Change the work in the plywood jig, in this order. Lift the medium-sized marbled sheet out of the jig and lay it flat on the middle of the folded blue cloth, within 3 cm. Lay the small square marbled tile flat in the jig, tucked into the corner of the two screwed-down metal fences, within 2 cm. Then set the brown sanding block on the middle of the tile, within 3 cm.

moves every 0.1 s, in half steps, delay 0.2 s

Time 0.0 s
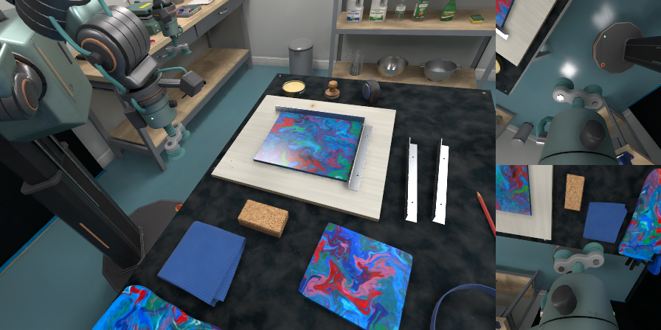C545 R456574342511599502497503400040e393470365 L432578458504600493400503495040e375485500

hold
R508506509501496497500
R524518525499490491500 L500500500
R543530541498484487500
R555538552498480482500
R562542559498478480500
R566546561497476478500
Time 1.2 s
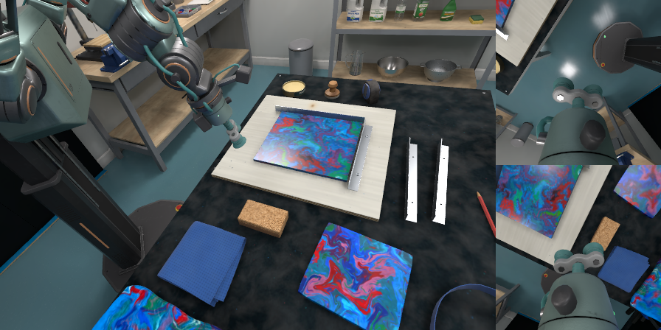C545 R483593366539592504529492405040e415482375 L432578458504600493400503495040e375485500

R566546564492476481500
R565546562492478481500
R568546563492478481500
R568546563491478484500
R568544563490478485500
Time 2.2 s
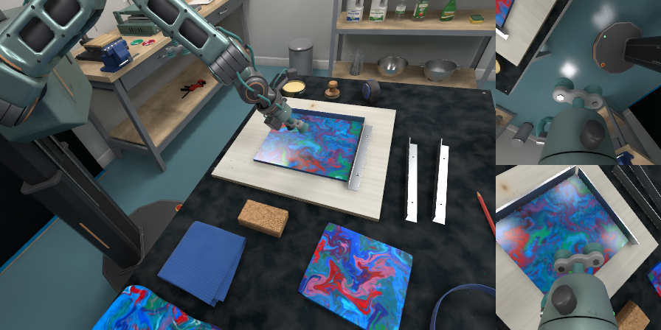C545 R518617398559580510558467426040e436512395 L432578458504600493400503495040e375485500

R511508509498496497500
hold
hold
R500498500
hold
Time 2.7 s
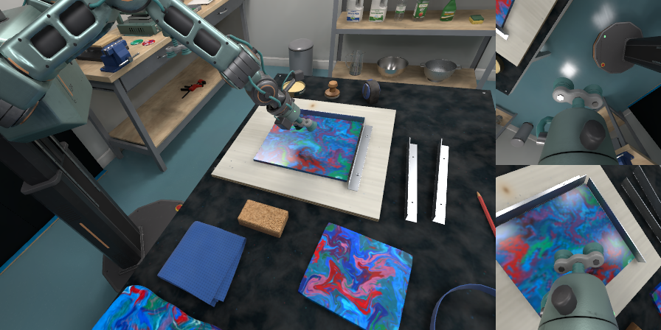C545 R523621403561579511561463430040e439520398 L432578458504600493400503495040e375485500

R501502502499500503460
R504514502495500513500
R508526504491502523500
R509532506490502528500
R509534506490502531500
R509534506489502530500
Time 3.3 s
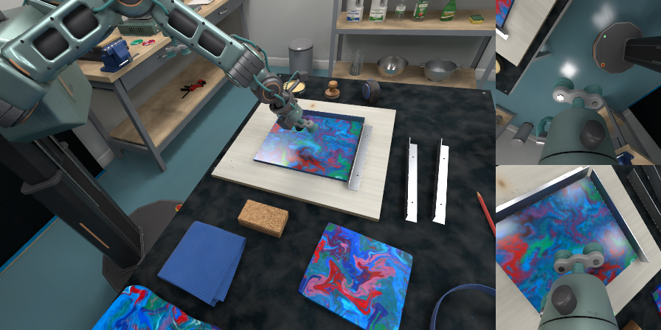C545 R524624404551586508565468431000e441526398 L432578458504600493400503495040e375485500

R507534507488500528500
R505534507492500520500
R504532502496500512500
R509528499497500507500
R512522499
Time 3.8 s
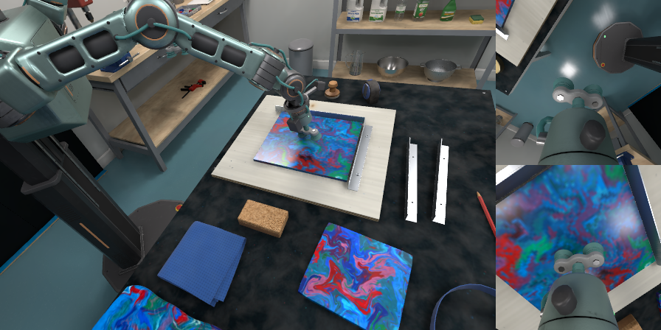C545 R526634405529596499571478433000e445541397 L432578458504600493400503495040e375485500

R507514500
R503502501
R499490498
R496476498
R493458493
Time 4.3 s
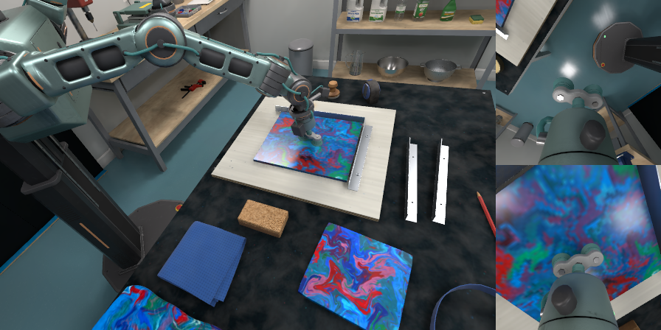C545 R528637405526596498571479433000e446546396 L431578458504600493400503495040e375485500

R485446489
R478444486
R480454485
R489474491
R498492497
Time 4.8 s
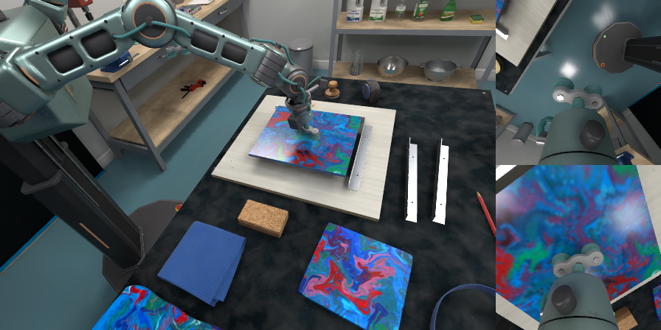C545 R524627402526597499571480433000e443531395 L432578458504600493400503495040e375485500

hold
hold
R484494480499502496500
R466494458499504496500
R451494439501506497500
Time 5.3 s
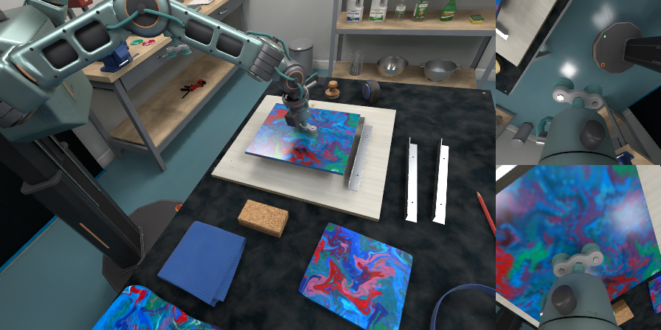C545 R523625401526597499571480433000e443528395 L432578458503600493400503495040e375485500

R440496427502508499500
R436496421500508500500
R434496419500506500500
R434498419499506498500
R434498419499508498500
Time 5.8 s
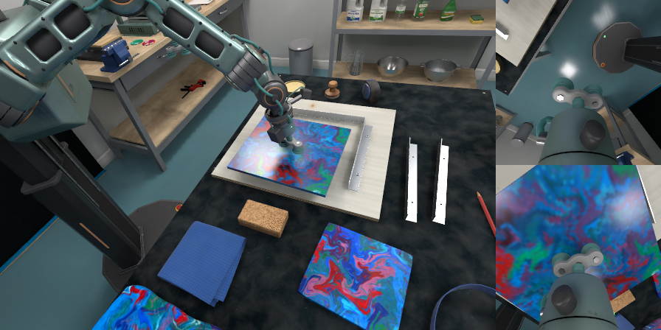C545 R510625385527596498567480429000e440518389 L432578458503600493400503495040e375485500

R434496419499508498500e489470466
R434496419500508500500e491474465
R434496419500508500500
R434496419499508498500
R436498421499508498500
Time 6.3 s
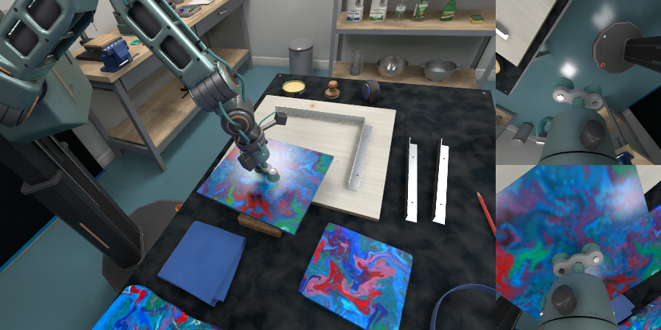C545 R490625360526596496562480424000e436507376 L432578458504600493400503495040e375485500

R436498421499508498500
R434496419499508498500e489488449
R434496419499508498500e488492447
R434496419501506497500e486494444
R434498419499506498500e485496443
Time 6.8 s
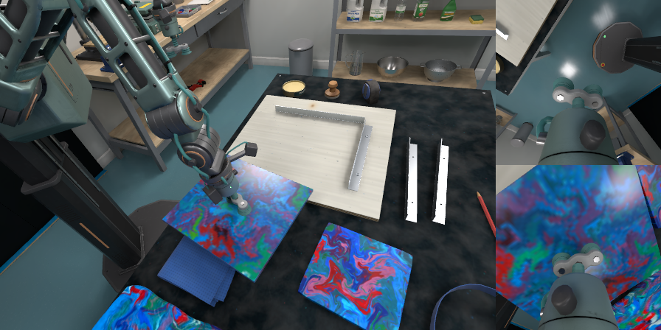C545 R473626340526596494557479421000e434503365 L432578458504600493400503495040e375485500

R439500423499508498500
R443504428499508498500
R455512446499506498500
R471520464499504498500
R486514483
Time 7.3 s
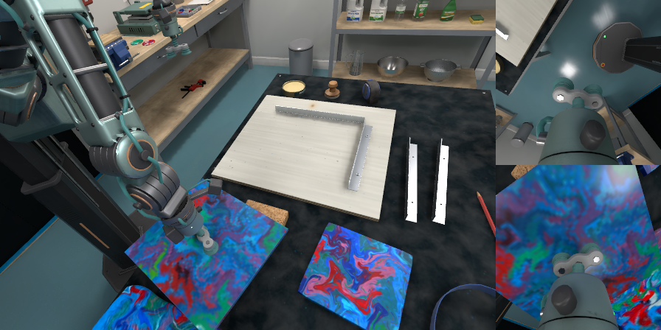C545 R456626319526596493553479417000e430502348 L432578458504600493400503495040e375485500

hold
R498496501
hold
hold
hold
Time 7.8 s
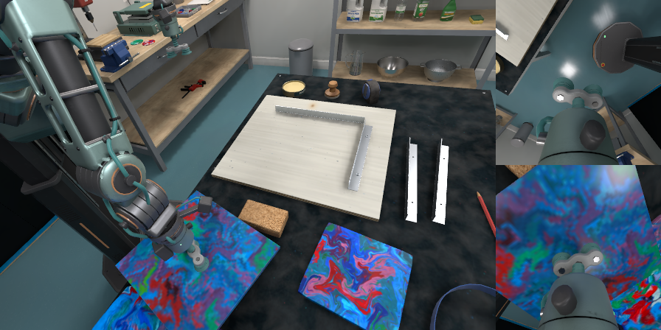C545 R452630314526596492551479417000e430505343 L432578458503600493400503495040e375485500

R498508497
R494520495
R495522496
R499518498
R500508500
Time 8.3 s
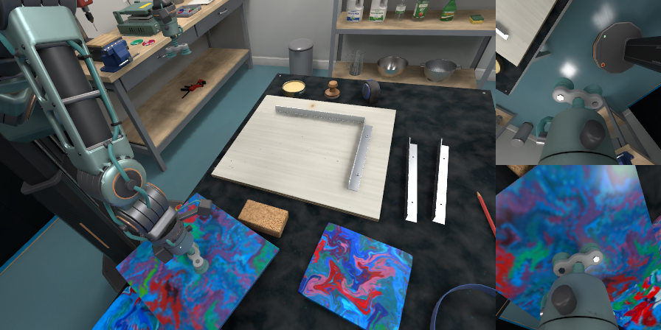C545 R451633313526596492551479417000e431507342 L432578458504600493400503495040e375485500

R498500501
hold
hold
R500504500502500499530
hold
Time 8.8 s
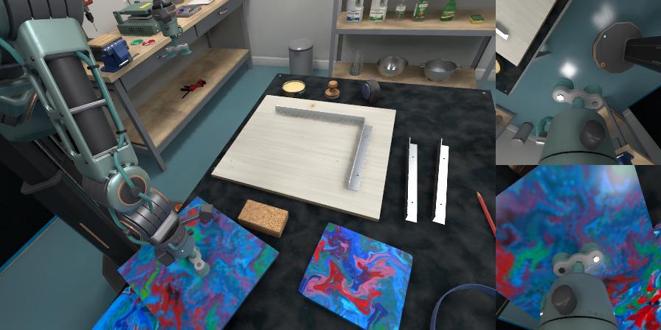C545 R451635313525596492551479417000e432510341 L432578458504600493400503495040e375485500

hold
hold
R500500500
hold
R500492500499500498500
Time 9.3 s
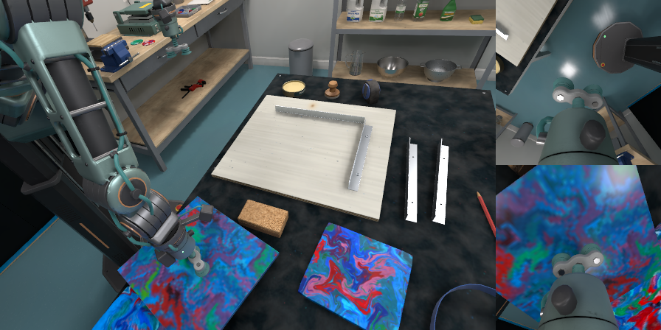C545 R451636313525596492551480417040e432510340 L432578458504600493400503495040e375485500

R502478499
R516464499497500495500
R539452497493500490500
R561452494490500485500
R582462492486498480500
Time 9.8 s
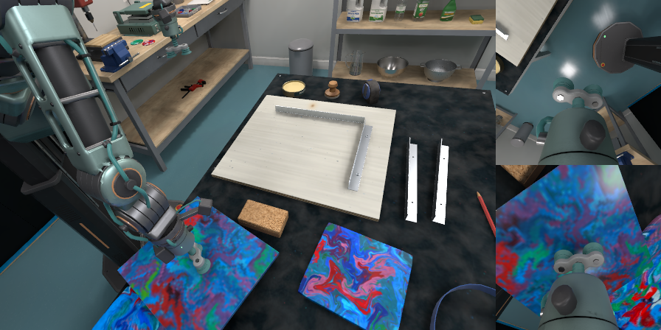C545 R453630313528595491551477417040e430506342 L432578458504600493400503495040e375485500

R595474490486498476500
R600480490486498476500e518514526
R601484491485498479500
R601488491486498480500
R601494491490498482500
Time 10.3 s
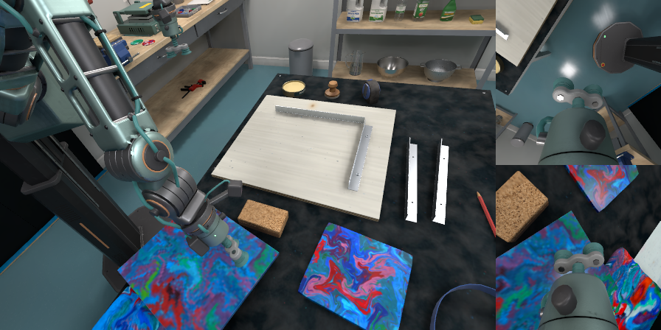C545 R477621310546586480546457422040e431505349 L432578458504600493400503495040e375485500

R600500490494498487500
R600506490496498491500
R595514490498496494500e527556501
R584516491
R566514493499498498500
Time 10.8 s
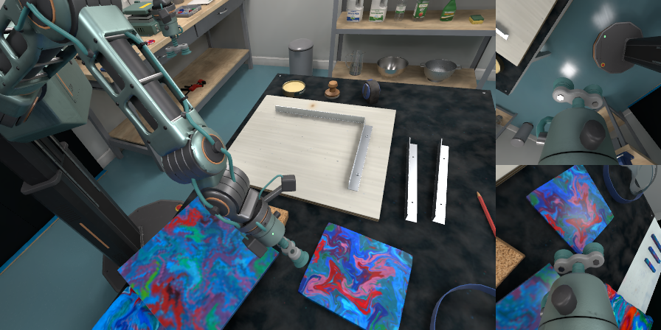C545 R508621307557578475542447426040e439518351 L432578458504600493400503495040e375485500

R541510496
R516504499
R502500499
hold
hold
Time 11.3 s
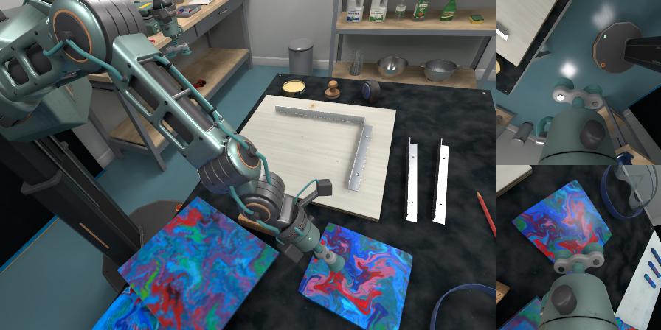C545 R518623306558578475542446427040e442526350 L432578458504600493400503495040e375485500

R506514498507498510460
R511528498515498521500
R512536496518498526500
R512536496517496527500
R511536498517496527500
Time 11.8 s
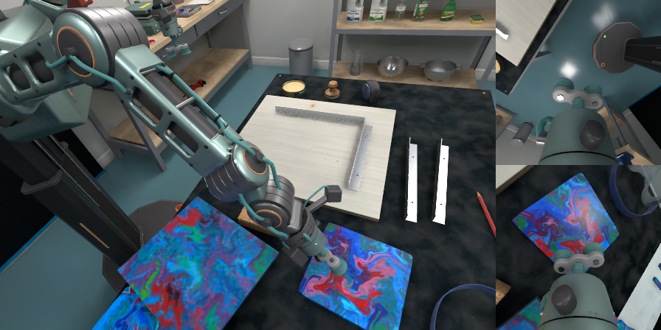C545 R520628305547586483549458423000e443532345 L432578458504600493400503495040e375485500

R509536499516498523500
R508534497512498518500
R505530497508498512500
R509528499
R512524499
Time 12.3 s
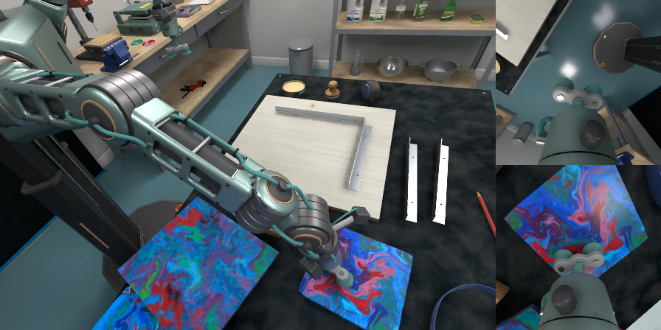C545 R522637304530595495557478420000e442549338 L432578458504600493400503495040e375485500

R507516500
R503504501
R501492502
R501476504
R501456512
